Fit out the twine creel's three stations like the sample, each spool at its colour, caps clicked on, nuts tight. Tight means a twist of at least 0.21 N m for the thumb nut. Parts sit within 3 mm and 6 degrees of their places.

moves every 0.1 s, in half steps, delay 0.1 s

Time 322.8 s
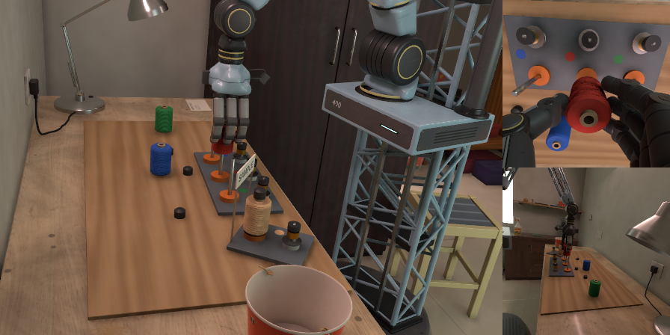C525 R498621561500600500525500403048t500465676i530528677m500536678r470529677e562457583

R500552500t500508498i500499500m500490498r500499500
R500548500t500509498i500498500r500498500
R502542501
R500530500
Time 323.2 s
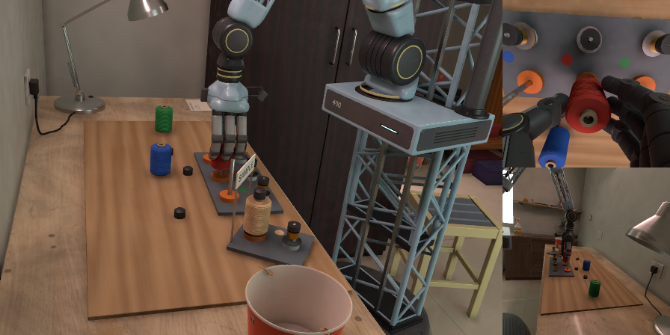C525 R498633561500600500525500403047t500466676i530527677m500536678r470528677e552462578

R500518500t500506499m500492499
R500508500t500502500m500497500
Rt500499500i500501500m500501500r500501500
R500502500i500502500r500502500
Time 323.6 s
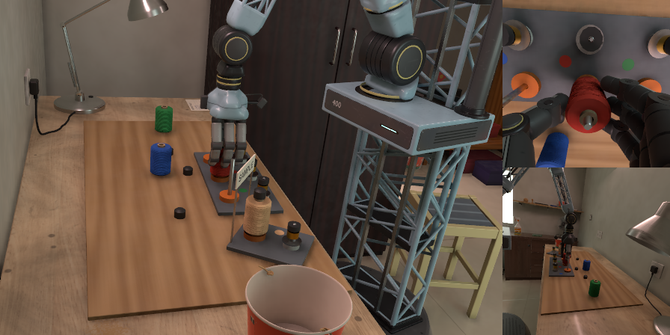C525 R497635561500600500525500403049t500465676i530527677m500537678r470527677e550464578

Rt500499500m500501500
Rt500499500i500502500m500501500r500502500
Rt500497500i500504500m500503500r500504500
Rt500493499i500509500m500506499r500509500
Rt500493500i500510501m500505500r500509501
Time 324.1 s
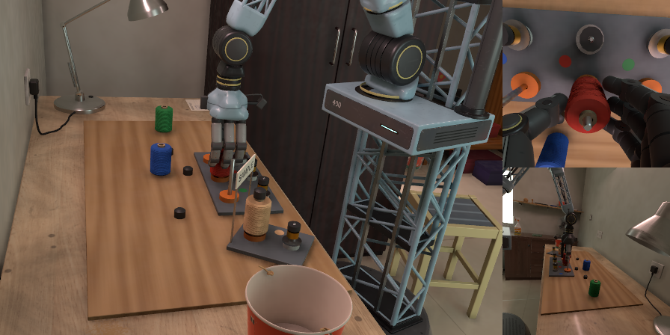C525 R498635561500600500525500403055t500462676i530532677m500540678r470532677e550464578

Rt500496500m500502500r500507501
hold
R500498500i500502500m500498500r500502500
R500496500m500497500
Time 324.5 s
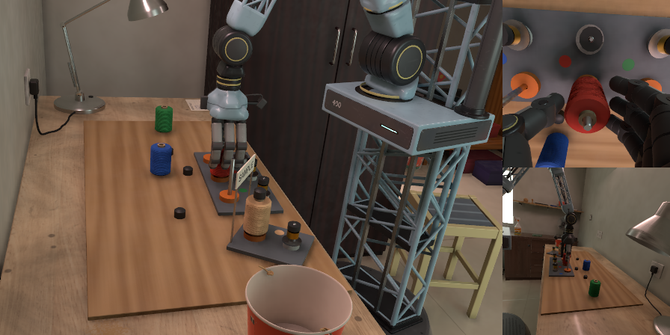C525 R498635561500600500525500403062t500458676i530539678m500542678r470539678e550464578

R500486500m500498500
R500470500
R502450501
R502430501
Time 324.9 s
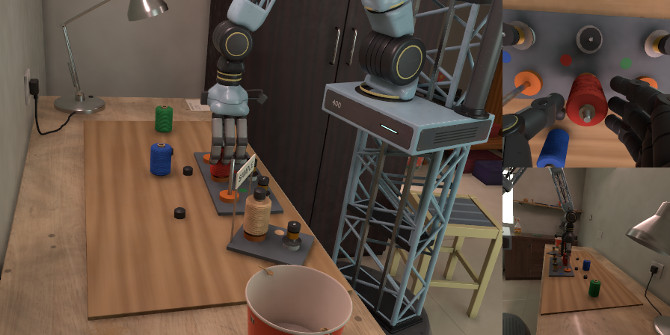C525 R498631561500600500525500403060t500458676i530540678m500541678r470540678e552462579

R493424502t500498500i500503500m500502500r500503500
R483434502
R460458504
R430482508i500501500e475512491
